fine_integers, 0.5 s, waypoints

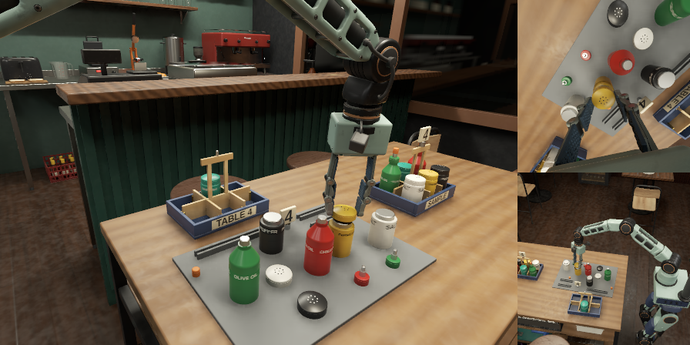R 674 -122 121, 6 8 -99, -79 62 0, 48. Base. Camera 181 -465 416, 57 73 -37, 79 -61 2
67352,-12198,12149,-13321,27408,687,4843,0,0,0

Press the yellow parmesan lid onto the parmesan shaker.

67204,-12082,10737,-13314,27402,667,3675,-58,-29,0
